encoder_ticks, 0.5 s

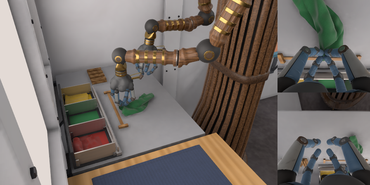R joints -19 -28 11 125 4 -87 -36, 380 -237 98, 17 1 -98, 69 71 13, 35, tips 0 -27 179, 27 0 178, 0 27 178, -27 0 178. L joints -31 16 3 74 -1 -90 -17, 586 -40 38, 0 -1 -100, -71 71 0, 11, tips 0 17 173, 13 1 172, 0 -14 172, -13 1 172. Torso joints 604. Base. Camera 867 998 794, -29 -79 -54, -94 35 -2
1830,1732,2176,3465,2093,1057,1641,35,0,-27,179,27,0,178,0,27,178,-27,0,178,1691,2229,2086,2892,2040,1027,1858,11,0,17,173,13,1,172,0,-14,172,-13,1,172,604,0,0,2048

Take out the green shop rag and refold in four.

1830,1732,2176,3464,2093,1056,1641,35,0,-27,179,28,0,178,0,27,179,-27,0,178,1692,2228,2084,2942,2041,976,1858,0,0,15,172,8,0,170,0,-10,170,-9,0,170,604,0,0,2048
